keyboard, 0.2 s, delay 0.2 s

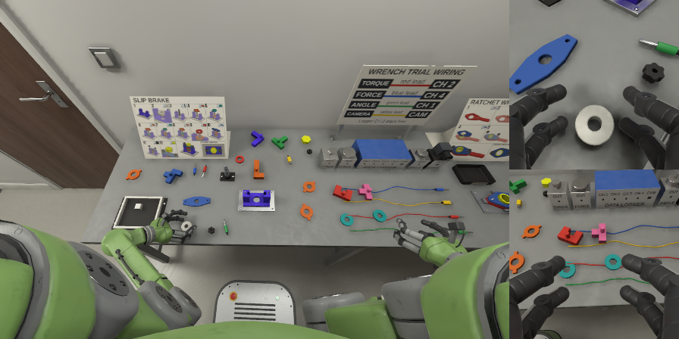R 473 622 195, 3 67 74, 100 0 -4, 55, tips 18 -36 146, 18 35 146, -18 35 146, -18 -36 146. L -275 833 281, 57 67 47, 64 0 -77, 56, tips 18 36 147, 18 -36 146, -18 -36 146, -18 36 146. Base. Head 2 57. Camera 863, 0 84 55, 100 0 0

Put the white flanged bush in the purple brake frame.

L> x18 thumb 0 -9 0 index 0 9 0 middle 0 9 0 ring 0 -9 0
